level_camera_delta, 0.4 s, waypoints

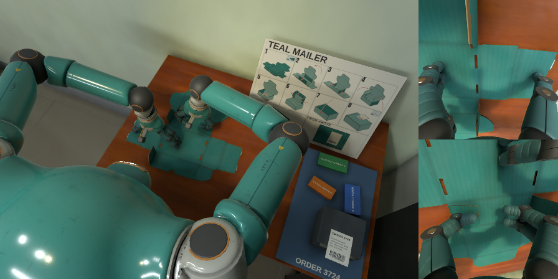R -66 873 518, -15 99 5, -93 -16 33, 40, tips 0 -27 129, 12 30 130, -12 31 130. L -200 884 470, 1 100 -1, -94 1 33, 126, tips 0 86 139, 12 -82 142, -12 -82 142. Base. Camera 1644, -1 89 46, 100 1 0

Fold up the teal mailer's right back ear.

R503499500500500500506t500495501i500500500m500500500 L499511500500501501500t500491504i500504502m500504502 B500500500
